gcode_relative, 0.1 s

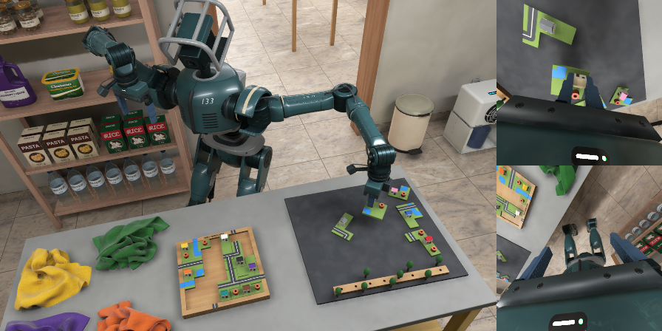R 349 -42 405, 0 0 -100, 0 -100 0, 110. L 105 686 95, 0 0 -100, -100 0 0, 21. Base. Camera 1008 798 1090, -60 -40 -69, -49 87 -8

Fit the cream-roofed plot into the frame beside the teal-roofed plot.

T2 G91 G1 X17.0 Y-14.1 Z0.6 A0.1 B0.1 C-2.3 S0.2
